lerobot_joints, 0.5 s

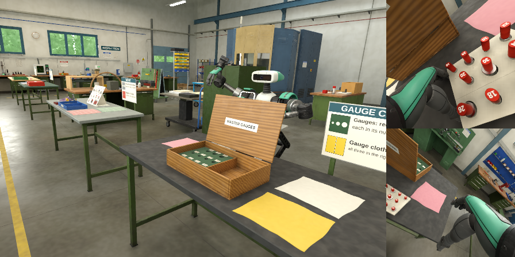R joints 144 52 -88 96 -84 98 -135, 470 -208 442, 0 0 -100, 100 0 0, 96, tips 15 -12 123, 21 106 124, 4 106 125, -13 107 122, -28 104 102. L joints 102 54 -108 107 50 -58 72, 567 201 19, 0 0 -100, -100 -7 0, 96, tips 10 10 123, 18 -99 126, 4 -106 125, -13 -107 122, -28 -104 102. Torso joints 223. Base. Camera 1863 1218 573, -62 -75 -25, -78 63 3
{"right_j1.pos": 144.3, "right_j2.pos": 51.8, "right_j3.pos": -88.1, "right_j4.pos": 96.0, "right_j5.pos": -83.7, "right_j6.pos": 98.2, "right_j7.pos": -135.3, "right_grip.pos": 100, "right_thumb_x.pos": 14.9, "right_thumb_y.pos": -12.0, "right_thumb_z.pos": 123.1, "right_index_x.pos": 21.1, "right_index_y.pos": 105.6, "right_index_z.pos": 124.2, "right_middle_x.pos": 3.9, "right_middle_y.pos": 106.3, "right_middle_z.pos": 125.3, "right_ring_x.pos": -12.6, "right_ring_y.pos": 106.7, "right_ring_z.pos": 121.6, "right_little_x.pos": -28.2, "right_little_y.pos": 104.3, "right_little_z.pos": 102.2, "left_j1.pos": 101.8, "left_j2.pos": 54.3, "left_j3.pos": -108.0, "left_j4.pos": 107.2, "left_j5.pos": 50.5, "left_j6.pos": -58.2, "left_j7.pos": 72.3, "left_grip.pos": 100, "left_thumb_x.pos": 10.3, "left_thumb_y.pos": 10.0, "left_thumb_z.pos": 123.2, "left_index_x.pos": 18.4, "left_index_y.pos": -98.6, "left_index_z.pos": 125.9, "left_middle_x.pos": 3.9, "left_middle_y.pos": -106.4, "left_middle_z.pos": 125.3, "left_ring_x.pos": -12.5, "left_ring_y.pos": -106.9, "left_ring_z.pos": 121.5, "left_little_x.pos": -28.1, "left_little_y.pos": -104.4, "left_little_z.pos": 102.2, "t1.pos": 222.8, "forward.pos": 0.0, "left.pos": 0.0, "turn_left.pos": 0.0}

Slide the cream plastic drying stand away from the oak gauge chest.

{"right_j1.pos": 144.2, "right_j2.pos": 52.1, "right_j3.pos": -88.1, "right_j4.pos": 96.0, "right_j5.pos": -83.7, "right_j6.pos": 98.1, "right_j7.pos": -135.5, "right_grip.pos": 100, "right_thumb_x.pos": 14.9, "right_thumb_y.pos": -12.0, "right_thumb_z.pos": 123.1, "right_index_x.pos": 21.1, "right_index_y.pos": 105.6, "right_index_z.pos": 124.3, "right_middle_x.pos": 3.9, "right_middle_y.pos": 106.3, "right_middle_z.pos": 125.3, "right_ring_x.pos": -12.6, "right_ring_y.pos": 106.7, "right_ring_z.pos": 121.6, "right_little_x.pos": -28.2, "right_little_y.pos": 104.3, "right_little_z.pos": 102.2, "left_j1.pos": 100.3, "left_j2.pos": 45.7, "left_j3.pos": -106.1, "left_j4.pos": 105.8, "left_j5.pos": 49.4, "left_j6.pos": -62.7, "left_j7.pos": 77.8, "left_grip.pos": 100, "left_thumb_x.pos": 20.7, "left_thumb_y.pos": 14.5, "left_thumb_z.pos": 122.1, "left_index_x.pos": 24.2, "left_index_y.pos": -96.4, "left_index_z.pos": 126.9, "left_middle_x.pos": 4.0, "left_middle_y.pos": -106.2, "left_middle_z.pos": 125.3, "left_ring_x.pos": -12.5, "left_ring_y.pos": -106.9, "left_ring_z.pos": 121.5, "left_little_x.pos": -28.1, "left_little_y.pos": -104.4, "left_little_z.pos": 102.2, "t1.pos": 222.8, "forward.pos": 0.1, "left.pos": -0.3, "turn_left.pos": 0.0}
